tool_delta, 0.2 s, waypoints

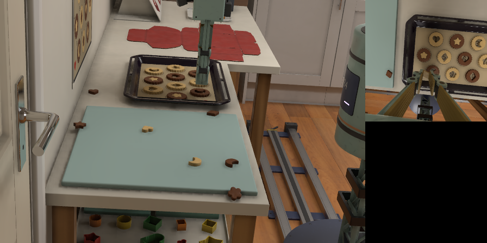R 93 530 1604, 0 100 -1, 2 1 100, 20. Camera 1399, 3 39 92, 100 -7 0

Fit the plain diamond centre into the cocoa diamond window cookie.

R502558499498500519498
